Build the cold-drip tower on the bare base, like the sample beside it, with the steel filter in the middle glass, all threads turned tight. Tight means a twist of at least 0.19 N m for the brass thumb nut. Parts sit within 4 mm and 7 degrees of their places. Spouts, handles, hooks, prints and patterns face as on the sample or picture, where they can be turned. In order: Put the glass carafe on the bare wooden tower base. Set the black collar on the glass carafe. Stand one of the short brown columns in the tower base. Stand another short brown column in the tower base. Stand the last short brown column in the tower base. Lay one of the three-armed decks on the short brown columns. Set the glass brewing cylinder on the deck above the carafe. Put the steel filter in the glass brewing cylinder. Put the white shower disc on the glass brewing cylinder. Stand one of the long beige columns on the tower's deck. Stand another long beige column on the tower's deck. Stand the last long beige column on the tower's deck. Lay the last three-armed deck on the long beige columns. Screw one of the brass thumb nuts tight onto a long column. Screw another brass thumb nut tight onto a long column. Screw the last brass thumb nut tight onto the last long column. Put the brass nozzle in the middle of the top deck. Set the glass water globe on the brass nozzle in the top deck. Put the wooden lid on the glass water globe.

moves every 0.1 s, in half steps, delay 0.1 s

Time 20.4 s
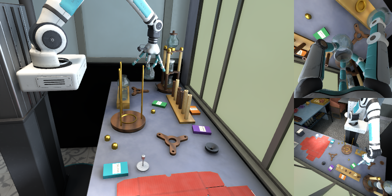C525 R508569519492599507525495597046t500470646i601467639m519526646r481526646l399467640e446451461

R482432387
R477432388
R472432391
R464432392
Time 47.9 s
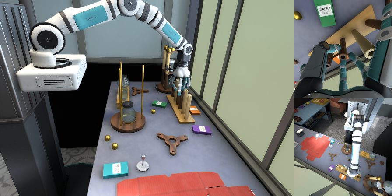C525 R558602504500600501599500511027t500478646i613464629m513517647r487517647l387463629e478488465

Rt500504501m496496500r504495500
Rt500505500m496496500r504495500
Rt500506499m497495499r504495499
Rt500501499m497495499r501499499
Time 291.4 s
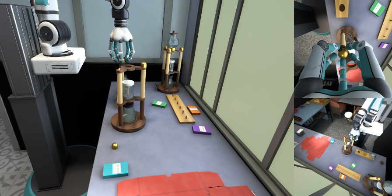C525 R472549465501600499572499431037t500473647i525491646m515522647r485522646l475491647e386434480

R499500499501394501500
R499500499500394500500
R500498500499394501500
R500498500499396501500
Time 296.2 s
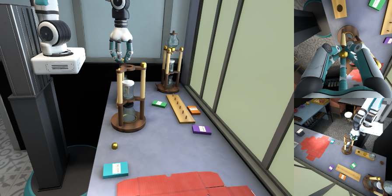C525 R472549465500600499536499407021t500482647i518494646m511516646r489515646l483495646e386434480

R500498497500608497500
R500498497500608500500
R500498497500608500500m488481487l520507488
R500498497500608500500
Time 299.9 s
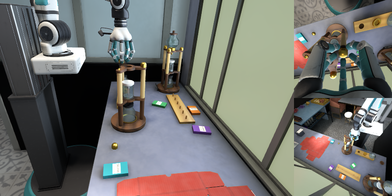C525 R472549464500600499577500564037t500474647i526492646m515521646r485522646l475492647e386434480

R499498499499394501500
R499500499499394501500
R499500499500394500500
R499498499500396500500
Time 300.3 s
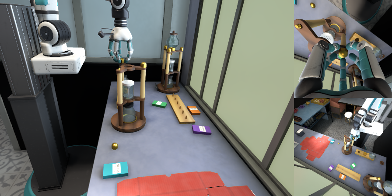C525 R472549464500600499519501598037t500474647i526492646m515521646r485522646l475492647e385434480

R500498497500396500500
R501498499499394501500
R500500500499394501500
R499500499501394501500
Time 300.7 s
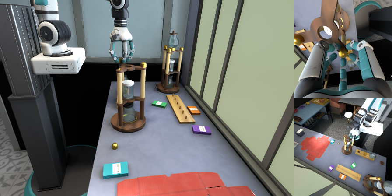C525 R472549464500600499445501584037t500474647i526492646m515521646r485522646l475492647e385434480

R499498499501404501500
R499498499500442500500
hold
hold
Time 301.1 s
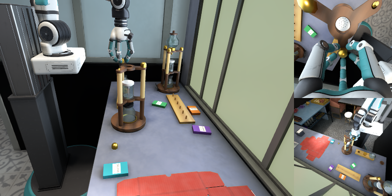C525 R472549464500600499406500534037t500474647i526492646m515521646r485522646l475492647e385434480

Rm501500500r499500500
R501500499500502500500t500504500i497501500m499498500r501497500l504501500
R501500499500506500500t500505500i496501500m498497500r502497500l505501500
R500500500500516500500t500505500i496501500
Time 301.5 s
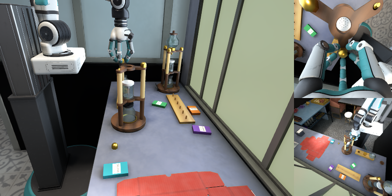C525 R472549464500600499406500535035t500475647i525492646m515521646r485521646l476492647e386434480

R499500499500528500500t500505500i496501500m498497500r503497500l505502500
R499500499500546500500t500505500i496502500m498497500r502497500l505502500
R499500499500562500500t500505500i496502500m498497500r502497500l505502500
R499500499500582500500t500500499i495502500m497497500r502496500l500500499
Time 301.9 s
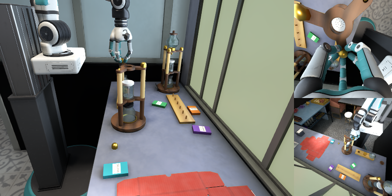C525 R472549464500600499418501558026t500480647i520493647m513518646r487518646l481494647e386434480

R499500499501598499500t500504498i496501498m498498499r502497499l505501498
R499500499501606499500t500510495i489504494m493491494r506491494l513504493
R499500499500608500500t500516492i482506488m489485489r510485489l520506488
R499500499500608500500t500517491i480507488m488483488r512483488l522507487
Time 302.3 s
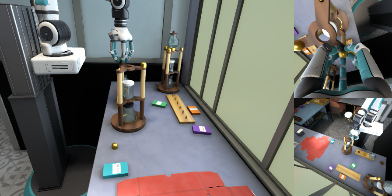C525 R472549464500600500486500599023t500482647i518494646m512516646r489516646l482495647e386434480

R500498500499608499500l521506487
R500498500499608499500r511484489
R500498500501608499500
R500498500501608499500r510483489
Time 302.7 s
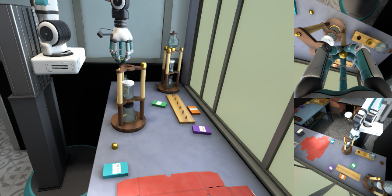C525 R472549464500600499553501585022t500482647i518493646m512516646r489516646l483495646e386434480

R500498500501608499500
R500498500500608500500
R501496499500608500500
R501498499500608497500
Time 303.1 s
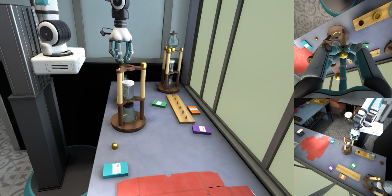C525 R472549464500600499599501512022t500482647i518493646m512516646r489516646l483495646e386434480

R501498499500608497500
R500496497501608499500
R500498497501608499500i482508488l520505488
R500498497499610499500
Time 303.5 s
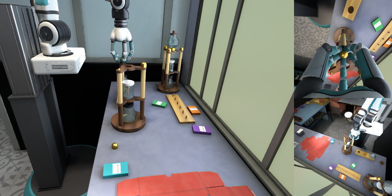C525 R472549465500600500578500438022t500482647i518493646m512516646r489516646l483495646e386434480

R500498497499610499500
R500498497501608499500
R500498497501608499500
R499498496499608499500
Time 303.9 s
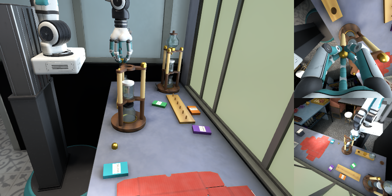C525 R472549465500600500509500400022t500482647i518494646m512516646r489516646l483495646e386434480

R499498496499608499500
R499498496499608499500
R499498496500608500500
R500498497501608499500
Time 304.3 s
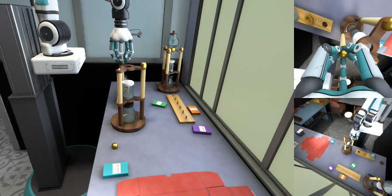C525 R472549465500600499436499423022t500482647i518494646m512516646r489516646l483495646e386434480

R499498496500608497500i482508489r509483489
R499496496499608499500
R500498497500600500500
R500498497500564500500
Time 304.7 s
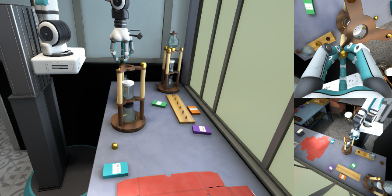C525 R472549464500600499400500490022t500482646i518494646m511516646r488516646l483495646e386434480

R499496499500524500500
hold
R499498499500500500500
Rt500511494i486506492m491487492r508487492l515505492
Rt500504499i495502498m497495498r503495498l505502498
R497496497500496500500t500499500i501500500m500501500r499500500l499500500
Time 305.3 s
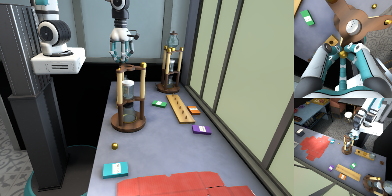C525 R472549464500600499400500501023t500482647i518494646m512517646r488516646l483495647e386434480

R497498497500484500500
R497500500500466500500t500499499m501500499r500501499l500500499
R497498500499436501500i501500499m501500499r500501499l500500499
R499498499499410501500t500498499i503499499m502502499r499503499l498500499
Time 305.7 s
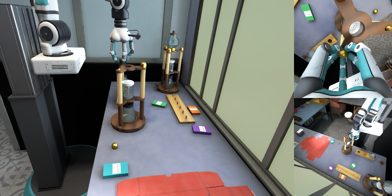C525 R472549464500600499403500475026t500480647i520494646m512518646r487517646l481493647e386434480

R499498499500398500500t500493499i506498499m504505500r497505500l494499499
R499500499501396501500t500492500i505498501m504505501r497504501l493498500
R499498499501394501500t500495500m503503501l495499500
R500498497500394500500t500499501m501500501r500500501
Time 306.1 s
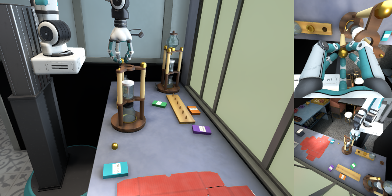C525 R472549464500600499439500421037t500473646i525492646m516522646r485521646l475492646e386434480

R499498499500394500500t500501500m500499500
R499500499499394501500
R500500500499394501500l501500500
R500500500500396500500
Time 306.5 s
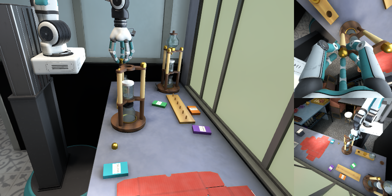C525 R472549464500600499513499401037t500473646i526492647m516522646r485521647l474492646e385434480

R499498499501396501500
R499498499501394501500
R500498497500394500500
R500500497500394500500
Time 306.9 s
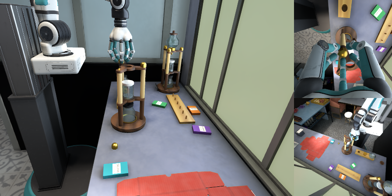C525 R472549464501600500584499446037t500474646i526492647m516522646r485521647l475492646e385434480

R499498499499394501500
R500498500499396501500
R500498500500396500500
R499500499500394500500
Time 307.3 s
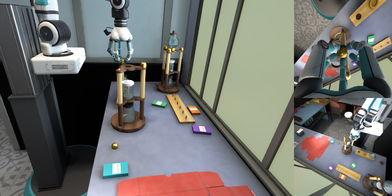C525 R472549465501600499598500520037t500474646i526492647m516522646r485521647l475492646e385434480

R499500499499394501500
R499498499499394501500
R499498499501394501500
R499498499501394501500
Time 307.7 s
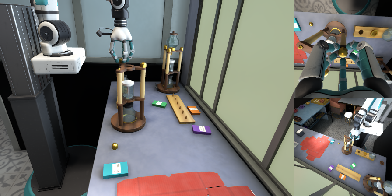C525 R472549464500600499555500583037t500474646i526492647m516522646r485521647l475492646e385434480

R500500497500396500500
R501500499500396500500
R499500499499394501500
R499498499499394501500
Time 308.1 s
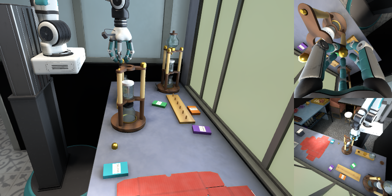C525 R472549464500600500491500600037t500474646i526492647m516522646r485521647l475492646e386434480

R499498499500394500500
R500498500500394500500
R499500499500396500500
R499500499500406500500
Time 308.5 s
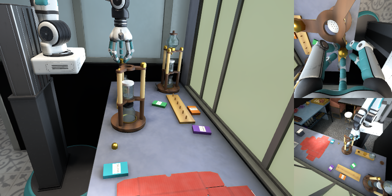C525 R472549464500600499418501557037t500474646i526492647m516522646r485521647l475492646e385434480

R499498499500442500500
R499498499500478500500
hold
hold
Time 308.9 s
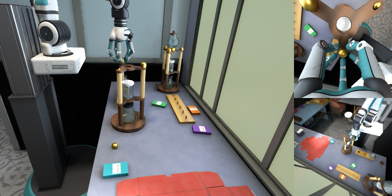C525 R472549464500600499406501533037t500474646i526492647m516522646r485521647l475492646e385434480

R500500500500504500500t500501500i498501500m499499500r501498500l501500500
R500500500500508500500t500504500i495501500m497496500r503496500l504501500
R501500499500518500500
R500500497500528500500t500504500i495501500m497496500r503496500l504501500
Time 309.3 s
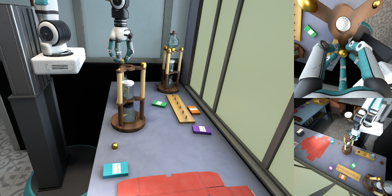C525 R472549464500600499408501540030t500476646i522493647m514519647r487518647l478493646e385434480

R499500499500544500500t500504500i495502500m497496500r503496500l504501500
R499500499500562500500t500504500i495502500m497496500r502498500l504501500
R500498500501582499500t500504500i497501499m497496500r500500499l504501500
R500500500501598499500t500499500i500500499m500500499r499500499l504502500
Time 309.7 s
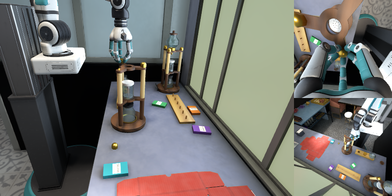C525 R472549464500600499434501575025t500480647i519493648m513517647r488517647l481494647e386434480

R500500500500606500500t500505497i491503495m494493495r505492495l506502496
R500500500500608500500t500511494i483506491m489487491r510485492l514505492
R499500499500608500500t500516491i477508486m486482487r514481487l519506487
R499498499501608499500t500515492i478508487r513483489
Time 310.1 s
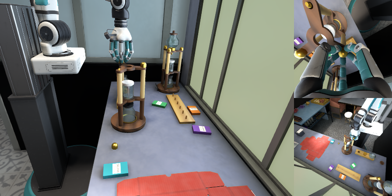C525 R472549464500600499497501600022t500480646i518493647m512515646r489515646l482494646e386434480

R500498500500608500500m487484488r513483488
R500498500500608500500
R500498500499608499500
R500498500500608497500
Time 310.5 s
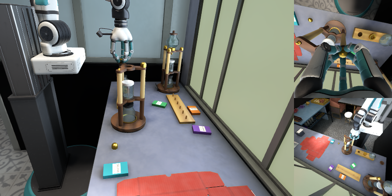C525 R472549464500600499569501572021t500481646i518493646m511515646r489515646l482494646e386434480

R500498500501608499500
R500498500500608500500
R500498500500608500500
R500498500501608499500
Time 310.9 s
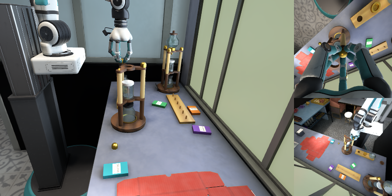C525 R472549464500600499600500502021t500481646i518493646m511515646r489515646l482494646e386434480

R500498500501608499500
R500498500500608500500i480508488m488484489l519505488
R500498500500610500500
R500498500499610499500
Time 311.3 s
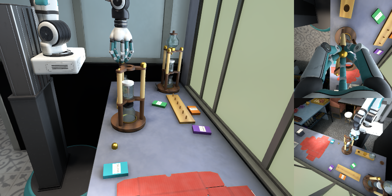C525 R472549464500600499571500430021t500481646i518494646m511515646r489515646l482494646e386434480

R500498500499608499500
R499498499501608499500
R499498499501608499500t500510495i485506492m490489493r509488492l514502493
R499498499500608500500m490490493
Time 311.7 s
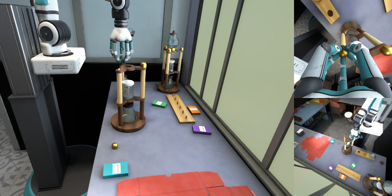C525 R472549465500600500489500401022t500481646i518493647m513514646r490516646l482495646e386434480

R499498499500608500500m488490492r508487492l514501493
R500498497499608499500t500512494i483509490m486489491r508484491l516501491
R499500499500478500500i483511489m485489490r508483490l518499490
Ri484513489m484489490r506482490l518498490
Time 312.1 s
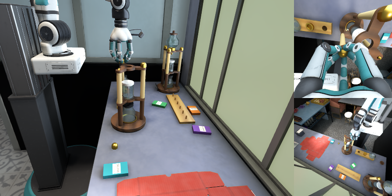C525 R472549465500600499442499419021t500481646i517491647m513514646r492516646l482496646e386434480

hold
Rt500513493i483509490m488488491r511485490l518502490
hold
Rt500509495i488505494m493491494r509490493l513503493
Rt500503499i496502498m498497498r503497498l504501498
Rt500499500i501500500m500501500r499500500l499500500
hold
Rt500499500m500501500r499500500l499499500
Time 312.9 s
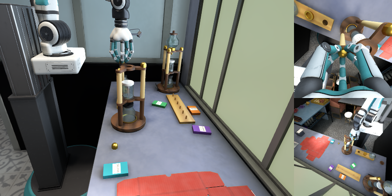C525 R472549465500600499461499408024t500479647i519494647m511517647r487515647l481492646e386434480

Ri500500499r499501500
Rt500497499i503499499m501502499r498503499l497499499
Rt500494499i506498499m504505499r497505499l495499500
R499498499t500495500i506498499m505505499r498505500l496500500
Rt500498501i504499500m503503501l497500501
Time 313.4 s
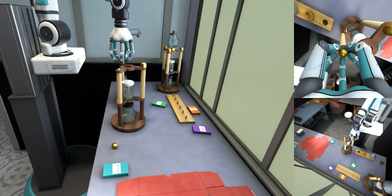C525 R472549465500600499461499408034t500473646i524492646m514520646r484519646l477491646e386434480

Ri501500501
Rm500500501
hold
Rl499501500
hold
Rt500503500i497501500m499498500r501499500l502501500
Rt500506500i495502500m497495500r503497500l505501500
Ri494502500
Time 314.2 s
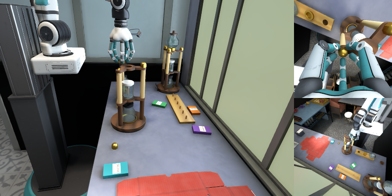C525 R472549465500600499461499408035t500475647i524492647m515521647r484520646l476492647e386434480

Rt500506500i494502500m497495500r503497500l505502500
Rt500501499i494502499m496495499r503496500l505502500
Rt500500499i499500499m496495500l505502500
Rm499499499r503496500l503501500
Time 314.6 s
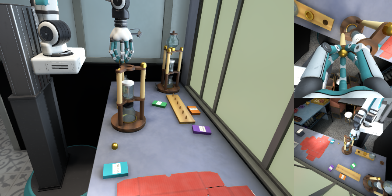C525 R472549465500600499461499408025t500479647i520494648m512516647r488517647l481494647e386434480

Rt500503499i496501498m498498498r501499499l503501498
Rt500511495i484505492m491488492r507490493l514505492
Rt500517491i476508486m486481486r512484487l521508486
Rl521507487
Rt500515492r511485489
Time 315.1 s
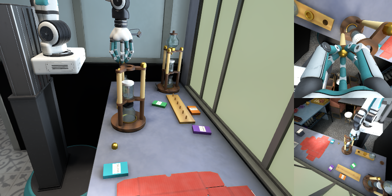C525 R472549465500600499461499408021t500480646i519494647m511515646r489514645l483494646e386434480

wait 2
R499498499500508500500
R499498499500518500500
R499498499500522500500t500515492i476507486m486481486r512484488l521506486
R499498499500524500500t500517490i474509483m483480483r513481486l524506484
